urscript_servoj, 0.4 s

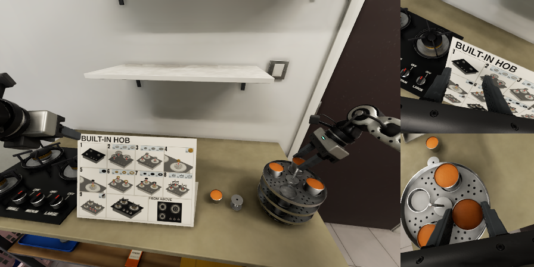R joints 47 71 -40 79 -77 84 -66, 468 -414 182, 19 46 -87, 93 -38 0, 46. L joints 94 72 -79 120 -115 72 50, 507 303 326, 71 1 -71, 0 -100 -1, 53. Torso joints 464. Base. Camera 129 -13 540, 84 -12 -53, -14 -99 0
servoj([0.8282, 1.2359, -0.6935, 1.3799, -1.3449, 1.4698, -1.1545]) # right
rq_move(148) # right
servoj([1.6417, 1.2573, -1.3780, 2.0885, -2.0148, 1.2653, 0.8782]) # left
rq_move(132) # left
set_torso([0.464])
set_base([0.000, 0.000, 0.0000])

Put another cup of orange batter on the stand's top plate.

servoj([0.8154, 1.2308, -0.6977, 1.3763, -1.3482, 1.4538, -1.1615]) # right
rq_move(171) # right
